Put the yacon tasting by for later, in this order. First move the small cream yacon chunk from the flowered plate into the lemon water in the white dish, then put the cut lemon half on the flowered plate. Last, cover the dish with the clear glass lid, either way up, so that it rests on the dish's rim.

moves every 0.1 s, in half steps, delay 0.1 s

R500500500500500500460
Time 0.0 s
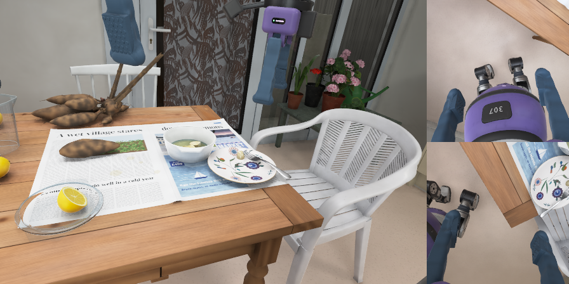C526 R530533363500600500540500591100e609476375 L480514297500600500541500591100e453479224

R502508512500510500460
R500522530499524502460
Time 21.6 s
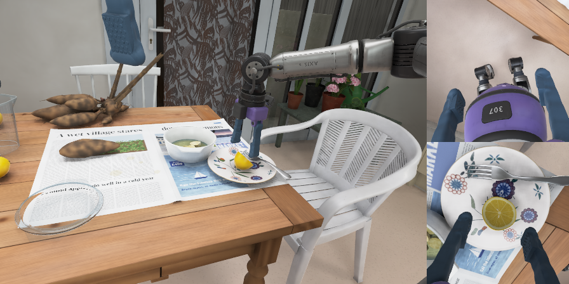C526 R531585418498600502551502414072e603512387 L480514297500600500541500591100e453479224

R430484446506480507500
R419500439505482509500
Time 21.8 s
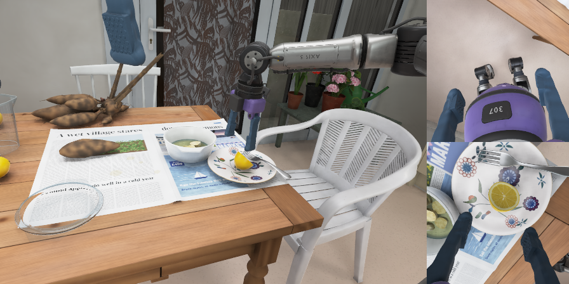C526 R525581413495600504558507419072e603511387 L480514297500600500541500591100e453479224

R418500438507482509500
R418500437507480509500
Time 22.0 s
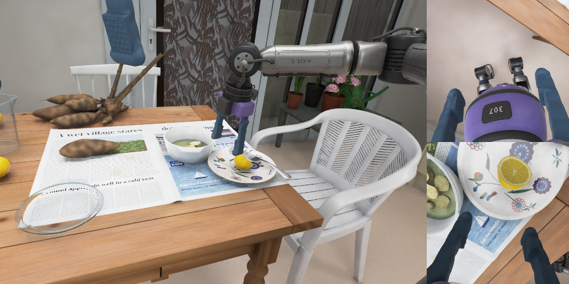C526 R516581406491599506563510423072e600516388 L480515297500600500541500591100e453479224

R417500434507480509500
R418500437508482508500
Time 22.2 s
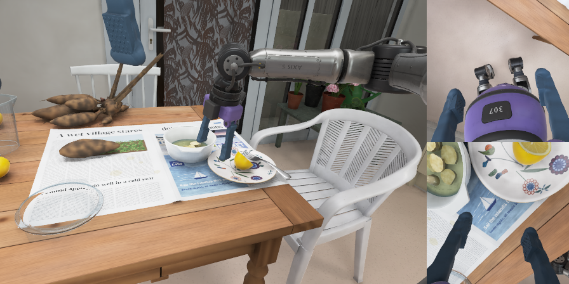C526 R507581399488599508568515428072e595522389 L480514297500600500541500591100e453479224

R418500437506482507500
R418500437505480509500
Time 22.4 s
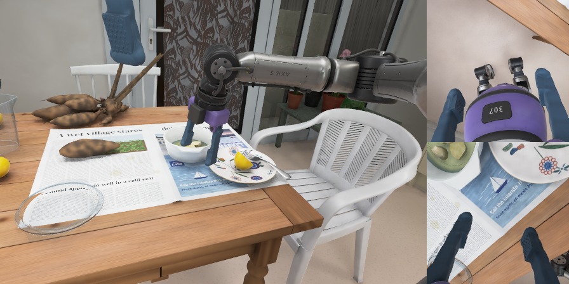C526 R498581392484598510573518434072e588528389 L480514297500600500541500591100e453479224

R418500437507480509500
R420500437508482508500
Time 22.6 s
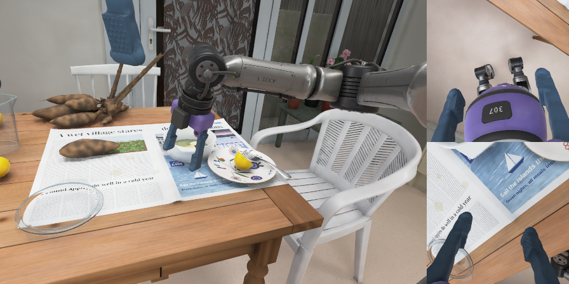C526 R489581385480597511577522440072e580534389 L480514297500600500541500591100e453479224

R418502437507482509500
R420506437507480509500
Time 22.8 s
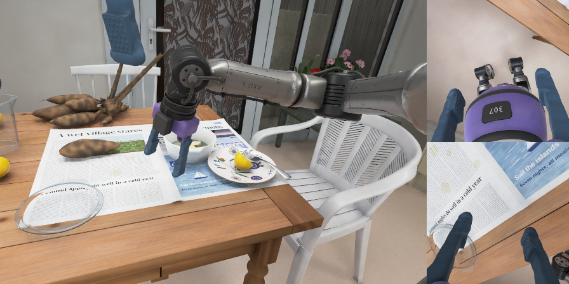C526 R479581378477597512580526446072e572538388 L480514297500600500541500591100e453479224

R420508437507480509500
R420512437507482509500
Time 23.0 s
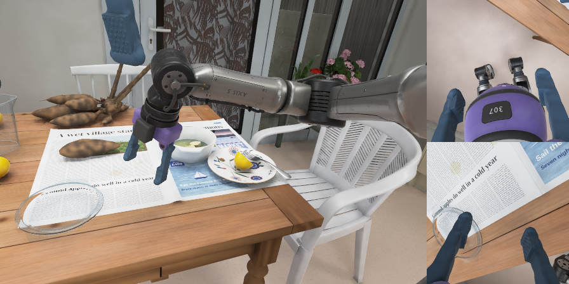C526 R471582371473595512583530453072e564542386 L480514297500600500541500591100e453479224

R420516437507482509500
R427516442508482508500
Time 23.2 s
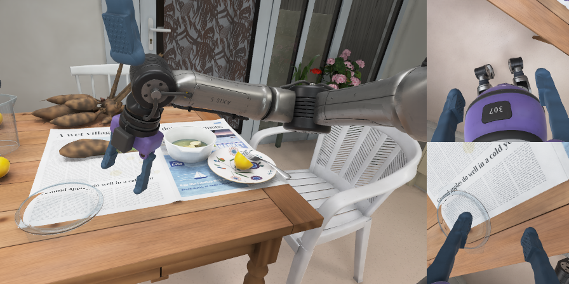C526 R462583364469594513585534459072e555545383 L480514297500600500541500591100e453479224

R438514452506484507500
R464508472
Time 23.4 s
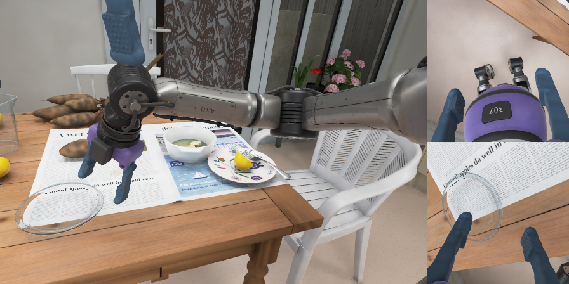C526 R454585358466593513587537466072e548548380 L480514297500600500541500591100e453479224

R491502492501498503500
hold
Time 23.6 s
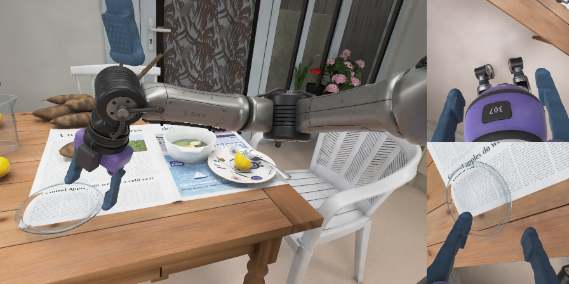C526 R451585356465593513587538468072e544549378 L480514297500600500541500591100e453479224

hold
hold
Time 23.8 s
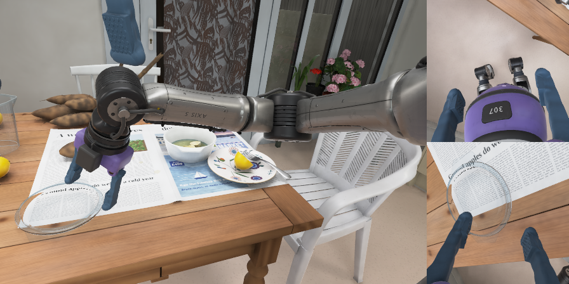C526 R451585356464592513587538469072e544549378 L480514297500600500541500591100e453479224

hold
R497510501500500500460
R497522501500500500460
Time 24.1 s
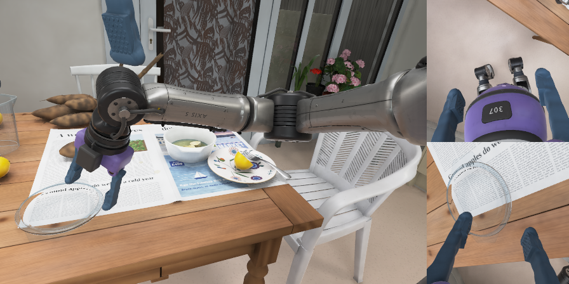C526 R451586356464592513587538469072e544549378 L480514297500600500541500591100e453479224

R497528501500500500460
R497526501500500500471
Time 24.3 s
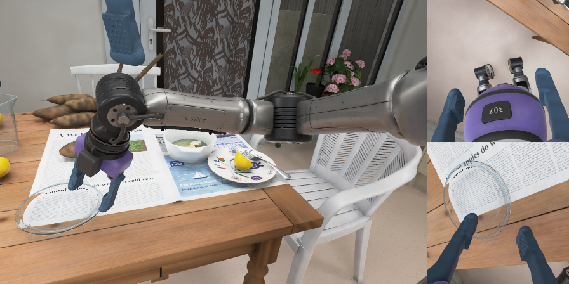C526 R451589356464592513587538468045e544549378 L480514297500600500541500591100e453479224

R496526500
R496528500
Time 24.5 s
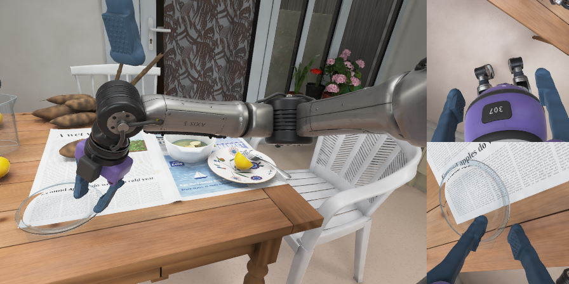C526 R450591356464592513587538468032e544550377 L480514297500600500541500591100e453479224

R497532501
R496532500
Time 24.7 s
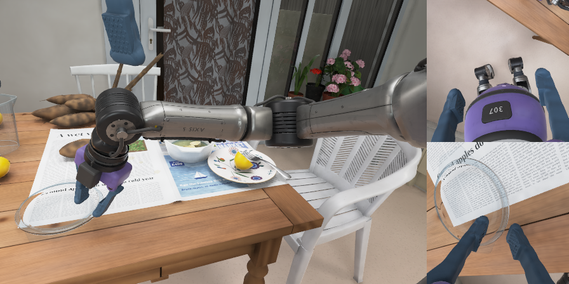C526 R450595356464592513587538468028e544551377 L480514297500600500541500591100e453479224

R496530500
R497526501
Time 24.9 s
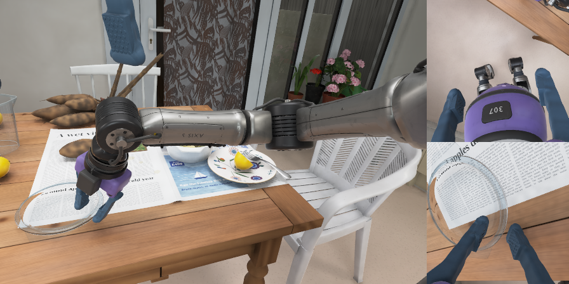C526 R449598356464592513587538469028e545552376 L480514297500600500541500591100e453479224

R500514500
R500504500
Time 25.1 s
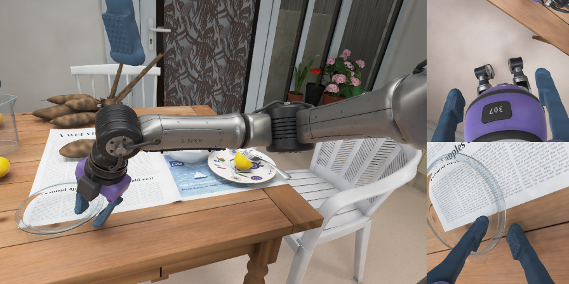C526 R449601357464592513587538469028e545553375 L480514297500600500541500591100e453479224

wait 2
R500500500500500500472
hold
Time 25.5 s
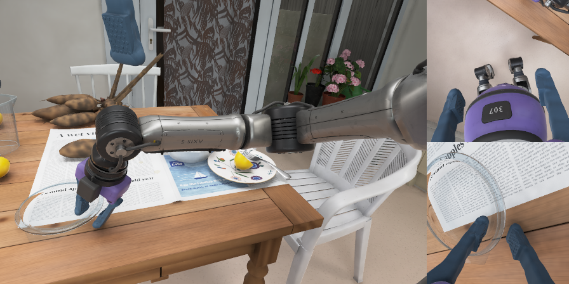C526 R449601356464592513587538469028e545554375 L480514297500600500541500591100e453479224

hold
hold
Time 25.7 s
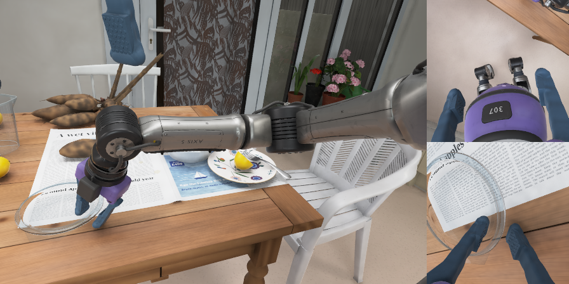C526 R449601356464592513587538469020e545554375 L480514297500600500541500591100e453479224

hold
hold
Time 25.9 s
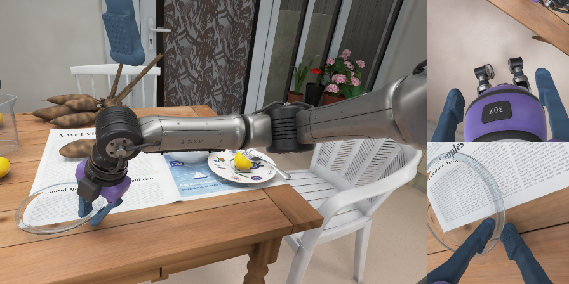C526 R449601356464593513587538469011e545554375 L480514297500600500541500591100e453479224

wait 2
R500480500
R500460500
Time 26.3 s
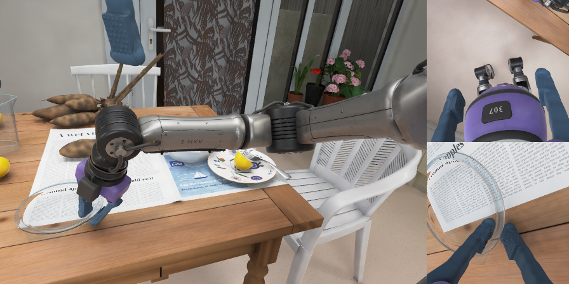C526 R449601356464593513587538469011e545554375 L480514297500600500541500591100e453479224

R499446502
R500444500
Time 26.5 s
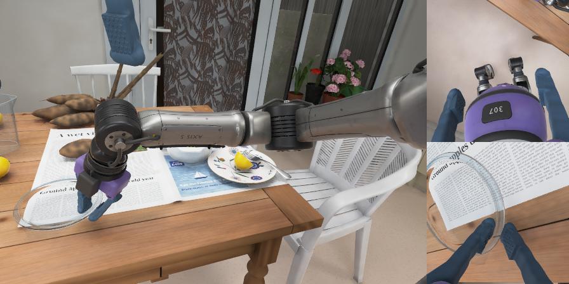C526 R449597356465593513587538468011e544552376 L480514297500600500541500591100e453479224

R500462500
R500488500
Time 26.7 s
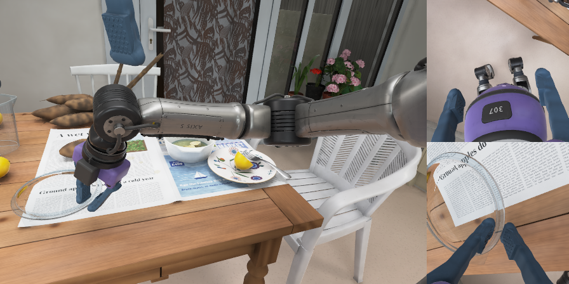C526 R449591357465593513587538468011e543550377 L480514297500600500541500591100e453479224

hold
hold
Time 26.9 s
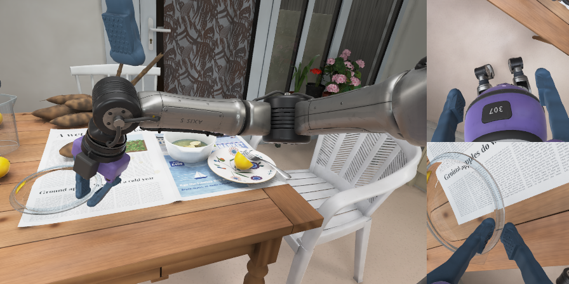C526 R449590357465593513587538468011e543550377 L480514297500600500541500591100e453479224

R509482510
R520464524
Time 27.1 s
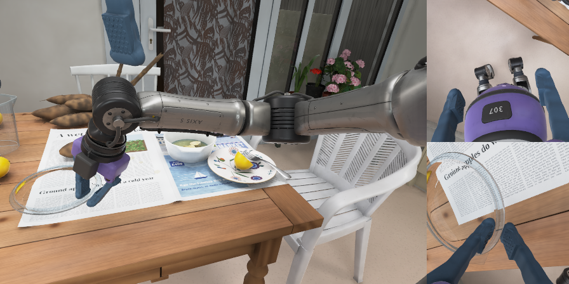C526 R450589357465593513587538469011e543550377 L480514297500600500541500591100e453479224

R530450537
R534444543
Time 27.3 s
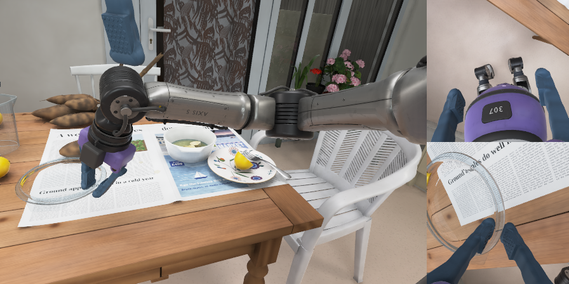C526 R452585360464593513587538469011e545548379 L480514297500600500541500591100e453479224

R540438550
R544438556501502503500
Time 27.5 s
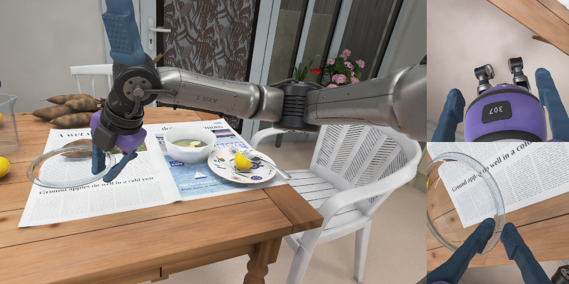C526 R456578365464593513587538469011e549545382 L480514297500600500541500591100e453479224

R549452563
R555466569
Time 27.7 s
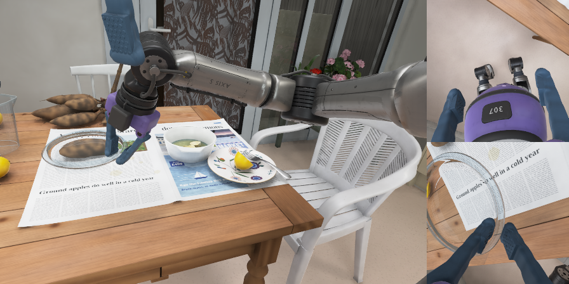C526 R461572371464592513587539468011e554541385 L480514297500600500541500591100e453479224

R558482573
R560494574500502500500
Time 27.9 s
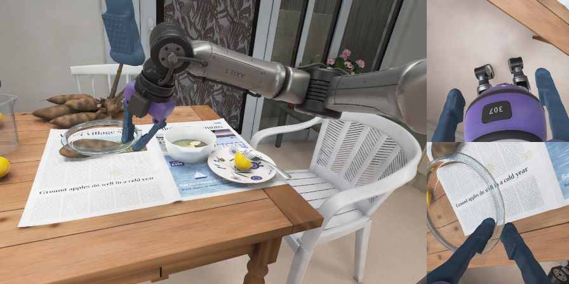C526 R468569379464592513587539468011e562537388 L480514297500600500541500591100e453479224

R560498574
R560498574
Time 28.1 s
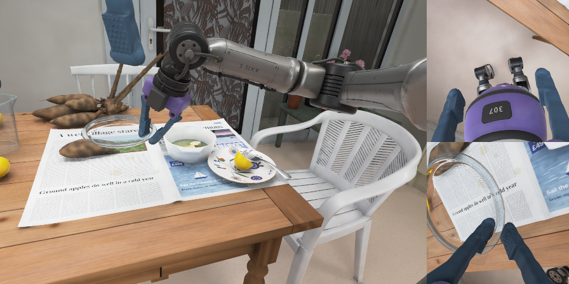C526 R474569387464592513586538467011e570534389 L480514297500600500541500591100e453479224

R560500574
R559498575502502501500
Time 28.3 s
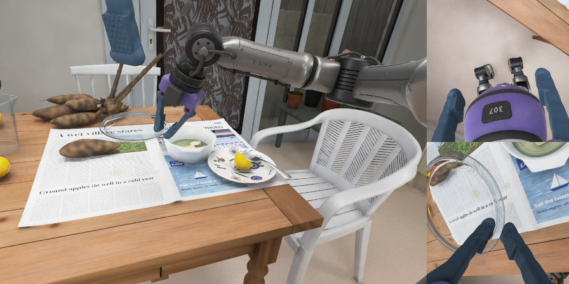C526 R481569395464592513586538468011e578531390 L480514297500600500541500591100e453479224

R560498574
R560500574
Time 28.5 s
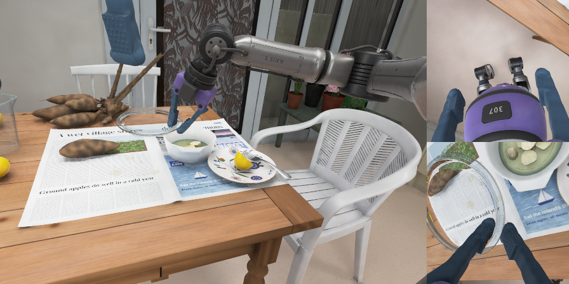C526 R487569404464592514586538467011e585527390 L480514297500600500541500591100e453479224

R560504574
R560510574500502500500
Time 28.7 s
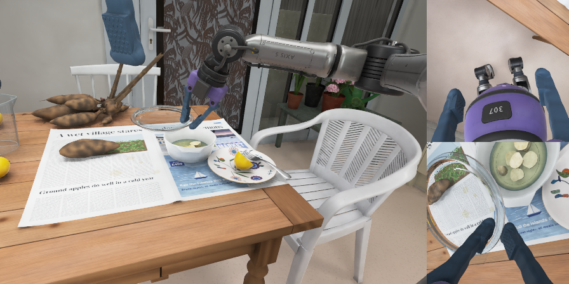C526 R494569412464592514586538467011e591523390 L480514297500600500541500591100e453479224

R555518569
R551522563502502501500
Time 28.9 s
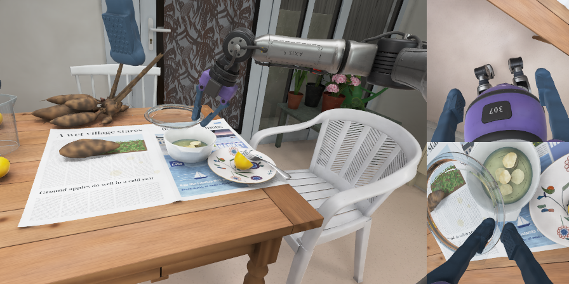C526 R501571420464593513586538467011e596519389 L480514297500600500541500591100e453479224

R543520551
R534514538
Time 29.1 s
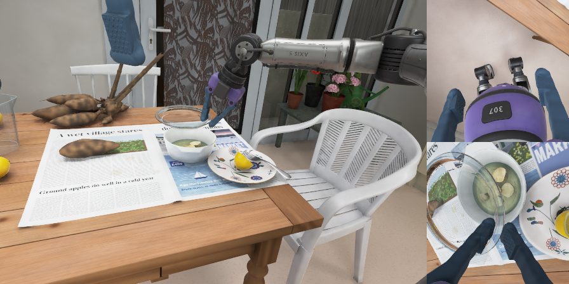C526 R506574427464592514586538466011e599517388 L480514297500600500541500591100e453479224

R517508520
R506500507
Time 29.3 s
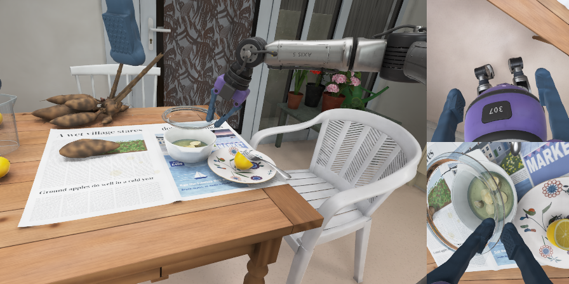C526 R509575430464592514586538466011e600515388 L480514297500600500541500591100e453479224

R500498500
hold
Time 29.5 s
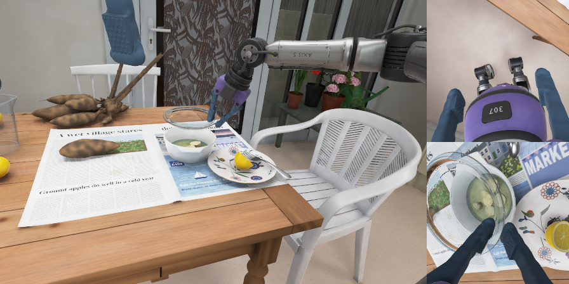C526 R509575430465592514586538466011e600515388 L480514297500600500541500591100e453479224

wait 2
R499498497
hold
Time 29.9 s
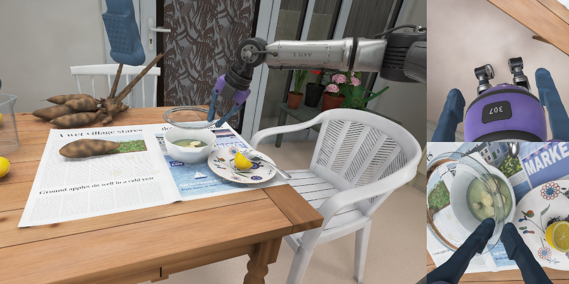C526 R509575430465592514586538466011e600515388 L480514297500600500541500591100e453479224

R498498499
R498498499499500502500
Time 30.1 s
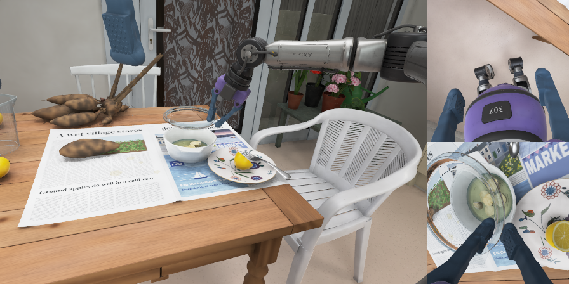C526 R509575430465592514586538466011e600515388 L480514297500600500541500591100e453479224

hold
hold
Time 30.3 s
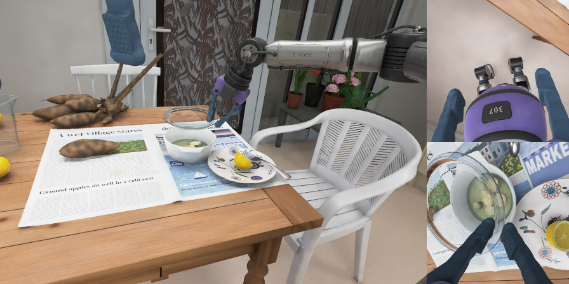C526 R509575430465592514586538466011e600515388 L480514297500600500541500591100e453479224

R502514501
R502530501
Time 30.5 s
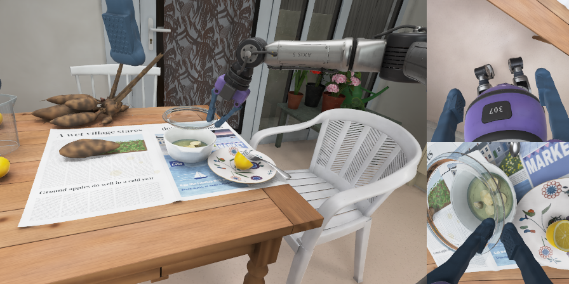C526 R509575430464592514586538466011e600515388 L480514297500600500541500591100e453479224

R502540501
R502536501
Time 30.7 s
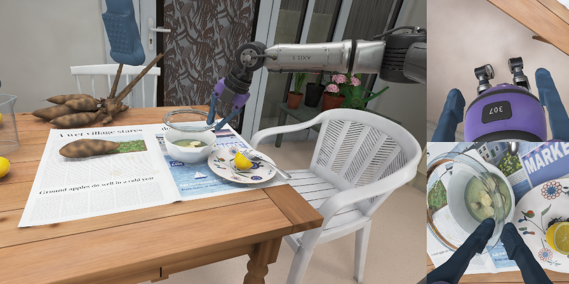C526 R509579430464592514586538466011e600516388 L480514297500600500541500591100e453479224

R502528501
R503520499
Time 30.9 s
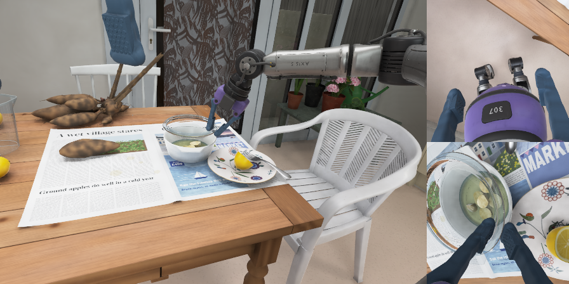C526 R509583430464592514586538466011e600517388 L480515297500600500541500591100e453479224

R501516498
R498514499
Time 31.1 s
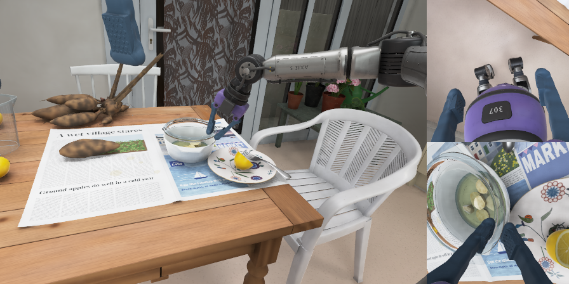C526 R509585430464592514586538466011e599517388 L480514297500600500541500591100e453479224

R498508499
hold
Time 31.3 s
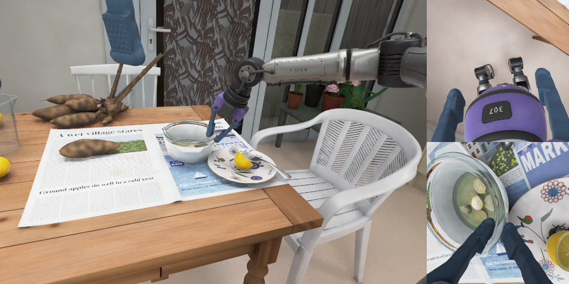C526 R509587430464592514586538466011e599518388 L480514297500600500541500591100e453479224

hold
hold
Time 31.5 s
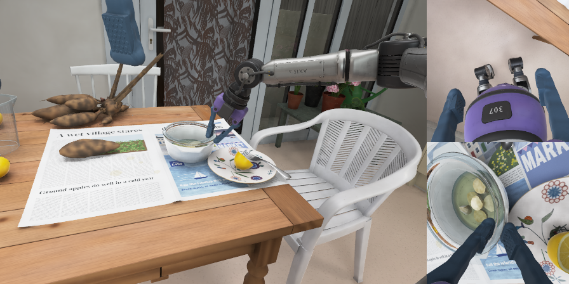C526 R509588430464592514586538466011e599518388 L480514297500600500541500591100e453479224

hold
R500498500500500500515
hold
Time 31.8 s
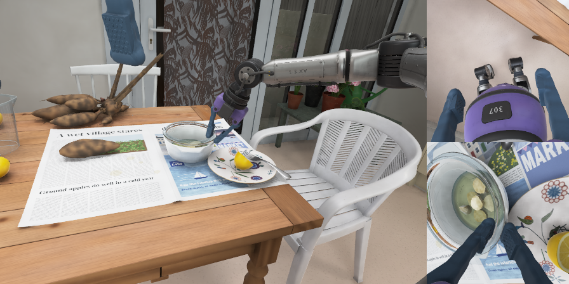C526 R509588430464592514586538466011e599518388 L480514297500600500541500591100e453479224

hold
hold
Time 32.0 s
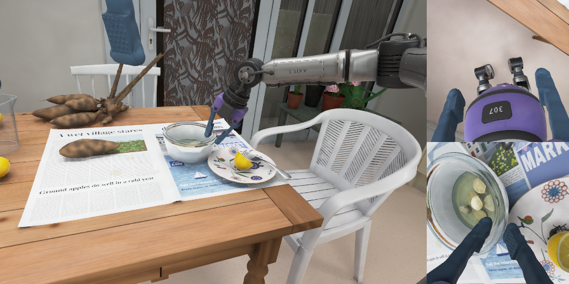C526 R509587430464592514586538466025e599518388 L480514297500600500541500591100e453479224

R502502501
hold
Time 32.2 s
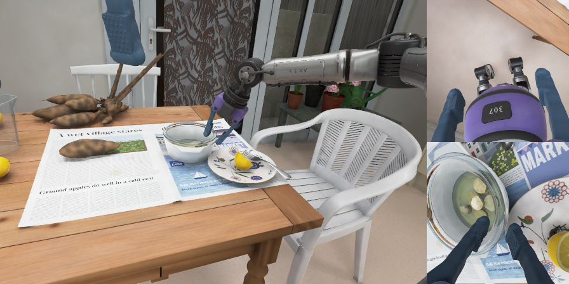C526 R509587430464592514586538466026e599518388 L480514297500600500541500591100e453479224

hold
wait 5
R503486499
